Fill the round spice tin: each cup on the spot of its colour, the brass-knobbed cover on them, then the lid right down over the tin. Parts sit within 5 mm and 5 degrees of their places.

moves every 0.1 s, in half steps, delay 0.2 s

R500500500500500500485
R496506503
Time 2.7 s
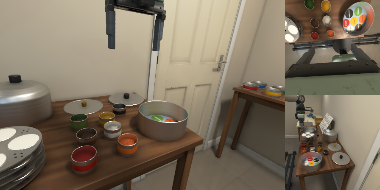C520 R495504345500600500586500551110e569441293

R493514510500500500485
R484530521
R474548531500500500485
R464564542
R460572549500500500485
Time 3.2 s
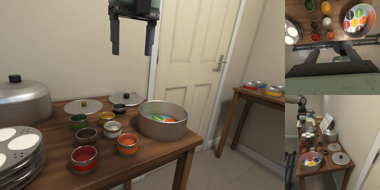C520 R492508348500600500586500551067e566442295

R459578551
R457578550500500500485
R457578550
R460580549502500501485
R461580547
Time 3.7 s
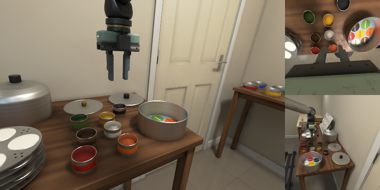C520 R481529362501600499586500551035e550447305

R464584542
R470584534
R478578524
R487562516
R494542508
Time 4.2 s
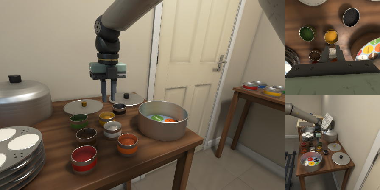C520 R471552373500600500586500551020e535458317

R499522502
hold
hold
hold
hold
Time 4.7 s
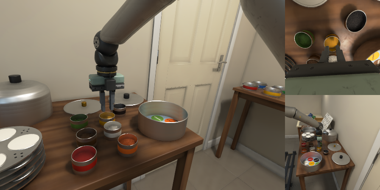C520 R470560374500600500586500551020e531462320

R500512500
R500526500
R500534500
R500532500
R500524500
R500514500
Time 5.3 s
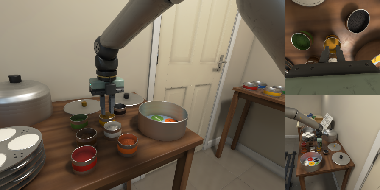C520 R470564374500600500586500551020e530464321

R500508500
R500504500500500500512
hold
hold
hold
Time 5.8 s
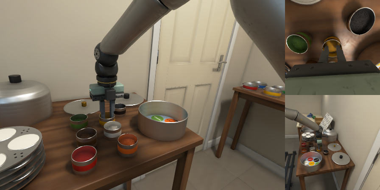C520 R470568374500600500586500551030e529465322

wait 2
R500488500
R500470500
R500444500
R504424500
R524414502
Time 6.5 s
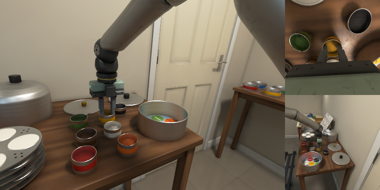C520 R470564374500600500586500551029e530464321

R546420502
R572444505
R592470506
R605488507
R606496505
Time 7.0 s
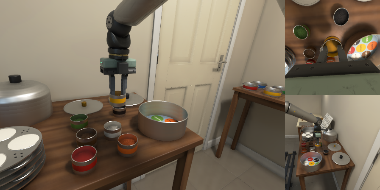C520 R482545375500600500586500551029e541455316

R605500507
R605500507
R599502505
R586506505
R557512503
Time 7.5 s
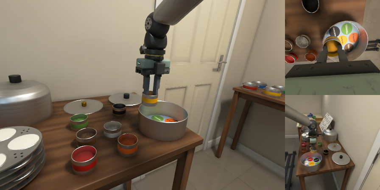C520 R512544377500600500586500551029e557447310

R530514503
R512510502
hold
hold
hold
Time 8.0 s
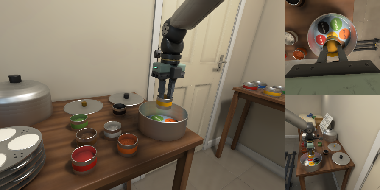C520 R523547377500600500586500551029e563445309

R498510499
R500522500
R499528502
R499530502
R500532500
R501534498
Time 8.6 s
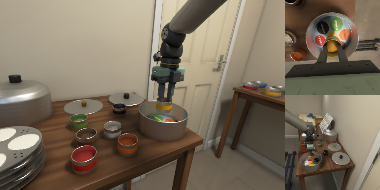C520 R523551378500600500586500551029e561446310

R500538500
R500540500
R500540500
R500536500
R500526500
